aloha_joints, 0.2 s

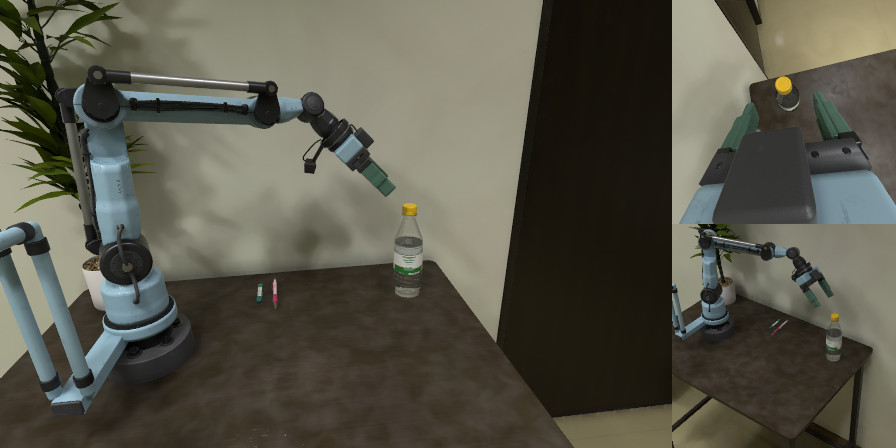R joints -24 4 97 -23 52 35, 481 143 272, 68 -3 -73, -5 -100 0, 80. Camera 311 -639 494, 8 93 -37, 99 -10 -4
[-0.420, 0.078, 1.696, -0.397, 0.916, 0.608, 0.85]

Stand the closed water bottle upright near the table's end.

done
